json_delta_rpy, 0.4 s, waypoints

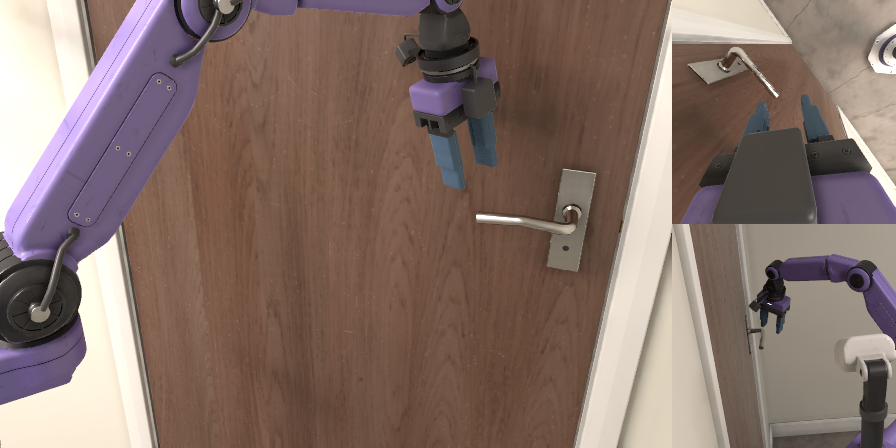R 642 74 1106, 25 -7 -96, -94 -24 -23, 47. Camera 153 -578 1467, 38 79 -48, 90 -43 0

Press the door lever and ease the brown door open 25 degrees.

{"arm": {"position": {"x": 38.0, "y": 0.4, "z": -24.5}, "rotation": {"roll": -8.1, "pitch": -4.8, "yaw": 21.0}}}
